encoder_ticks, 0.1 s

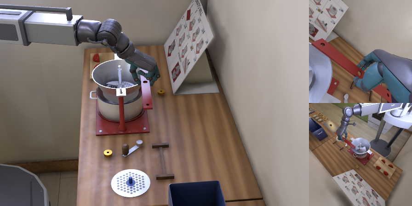R joints 27 93 154 14 -58 -23, 727 -287 226, 0 0 -100, 99 -13 1, 25, tips 15 28 121, 24 68 123, 6 68 123, -8 29 64, -17 31 56. Torso joints 693. Base. Camera 461 -1678 1142, 17 80 -58, 98 -21 0
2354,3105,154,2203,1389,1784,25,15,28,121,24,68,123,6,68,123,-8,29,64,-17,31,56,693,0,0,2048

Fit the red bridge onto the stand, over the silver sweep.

2315,3118,118,2178,1382,1831,10,17,46,115,23,59,121,6,59,119,-8,29,63,-16,31,57,694,0,0,2048
